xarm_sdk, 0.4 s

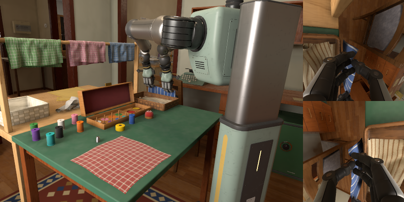R 600 -42 90, 22 -36 -91, -49 77 -42, 0, tips 0 -5 142, 23 4 144, 0 12 147, -23 4 144. L 739 38 99, 22 -37 -90, 49 -76 43, 0, tips 0 3 144, 23 -5 145, 0 -12 148, -23 0 144. Base. Camera -609 633 389, 88 -39 -27, -40 -92 4
right.set_servo_cartesian([600.3, -42.1, 89.5, -155.3, -0.3, -147.7])
right.set_gripper_position(0)
right.move_thumb(0.0, -4.8, 142.0)
right.move_index(23.0, 3.7, 144.0)
right.move_middle(0.0, 11.8, 146.6)
right.move_ring(-23.0, 3.6, 144.1)
left.set_servo_cartesian([738.6, 37.5, 99.2, 154.6, 0.5, 32.3])
left.set_gripper_position(0)
left.move_thumb(0.0, 3.4, 143.7)
left.move_index(23.0, -5.1, 144.8)
left.move_middle(0.0, -12.2, 148.0)
left.move_ring(-23.0, -0.1, 143.9)
base.move(0.0, 0.0, 0.0)

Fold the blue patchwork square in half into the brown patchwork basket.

right.set_servo_cartesian([586.0, -21.3, 81.2, -155.3, -0.3, -147.7])
right.move_thumb(0.0, 0.5, 139.6)
right.move_index(23.0, 3.5, 144.0)
right.move_middle(0.0, 3.8, 143.7)
right.move_ring(-23.0, 3.7, 144.1)
left.set_servo_cartesian([724.2, 59.6, 91.1, 154.6, 0.5, 32.4])
left.move_thumb(0.0, -3.9, 140.5)
left.move_index(23.0, -5.8, 144.9)
left.move_middle(0.0, -1.1, 143.9)
left.move_ring(-23.0, -0.2, 143.8)
